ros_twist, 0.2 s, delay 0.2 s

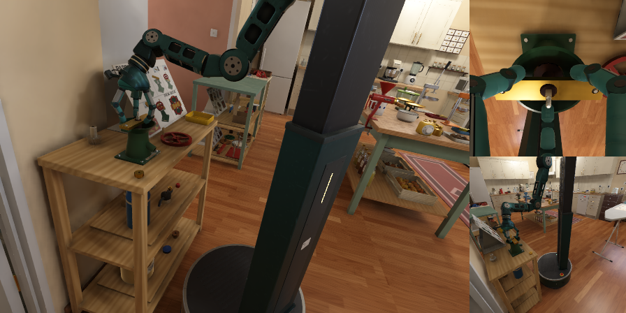R 391 302 143, 0 0 -100, 7 -100 0, 64, tips 0 -40 152, 35 20 153, -35 20 153. Base. Camera -400 632 438, 62 -66 -43, -67 -73 15

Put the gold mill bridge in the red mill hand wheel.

twist: {linear: {x: 0.000, y: 0.002, z: -0.001}, angular: {x: 0.00, y: 0.00, z: 0.00}}
gripper: {position: 0.064}
thumb: {thumb_x: 0.000, thumb_y: 0.000, thumb_z: 0.000}
index: {index_x: 0.000, index_y: 0.000, index_z: 0.000}
middle: {middle_x: 0.000, middle_y: 0.000, middle_z: 0.000}
cmd_vel: {linear: {x: 0.000, y: 0.000}, angular: {z: 0.00}}
